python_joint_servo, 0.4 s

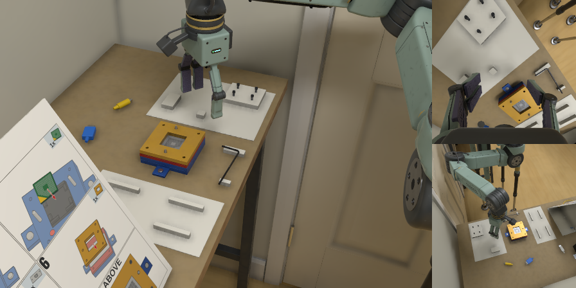R joints 95 103 -77 107 -74 98 -20, 581 -295 66, 0 0 -100, -56 83 0, 89. Torso joints 546. Base. Camera 494 461 594, 6 -76 -64, -99 -10 3
arm.servo_j([1.660, 1.793, -1.342, 1.866, -1.289, 1.718, -0.343])
arm.gripper.move(0.089)
torso.move(0.546)
base.move(0.000, 0.000, 0.000)

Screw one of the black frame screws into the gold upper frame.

arm.servo_j([1.780, 1.783, -1.364, 1.771, -1.318, 1.724, -1.238])
arm.gripper.move(0.036)
torso.move(0.547)
